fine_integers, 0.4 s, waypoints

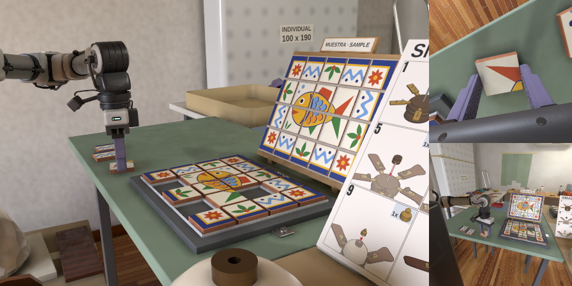R 532 -128 20, 0 0 -100, 41 91 0, 51. Base. Camera 181 -928 285, 59 77 -26, 79 -62 -4
53213,-12789,2001,6586,30713,48,5107,0,0,0

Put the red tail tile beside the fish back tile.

53713,-14707,4971,4604,31066,56,4521,-8,0,0
